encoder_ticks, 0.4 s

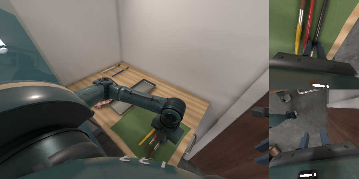R joints 70 46 -67 111 80 -103 -28, 427 -196 936, 0 -1 -100, 100 -2 0, 36. L joints 56 31 -77 121 63 -99 78, 329 79 834, -1 -1 -100, -9 -100 1, 18. Torso joints 375. Base. Head 38 42. Camera 95 52 1310, 59 46 -67, 62 -79 0
2849,2576,1286,3310,2960,877,1726,36,2689,2404,1174,3423,2767,919,2941,18,375,0,0,2048,2481,2525

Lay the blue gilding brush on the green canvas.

2849,2576,1286,3310,2960,877,1726,36,2694,2403,1178,3428,2773,911,2948,28,375,0,0,2048,2480,2525
